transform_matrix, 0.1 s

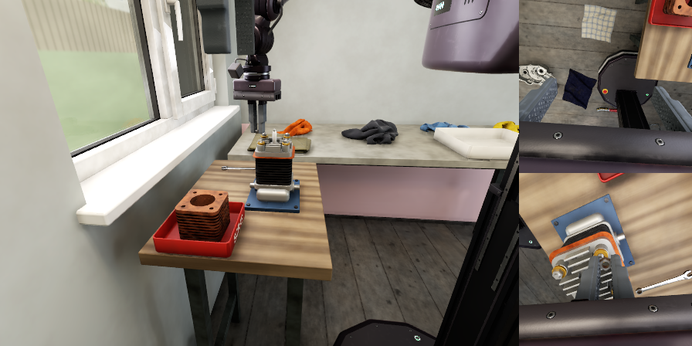R 472 -163 216, 0 0 -100, 95 -31 0, 12. L 434 227 399, 0 0 -100, 0 -100 0, 110. Base. Camera 369 512 383, 14 -91 -40, -99 -14 -2
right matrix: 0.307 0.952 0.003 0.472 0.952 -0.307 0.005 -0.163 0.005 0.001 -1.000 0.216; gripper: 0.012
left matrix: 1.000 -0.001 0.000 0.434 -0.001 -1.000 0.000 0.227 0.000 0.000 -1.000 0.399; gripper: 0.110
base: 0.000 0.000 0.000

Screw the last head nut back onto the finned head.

right matrix: 0.095 0.996 0.000 0.464 0.995 -0.095 0.004 -0.165 0.004 0.000 -1.000 0.206; gripper: 0.000
left matrix: 1.000 -0.001 0.000 0.434 -0.001 -1.000 0.001 0.227 0.000 -0.001 -1.000 0.399
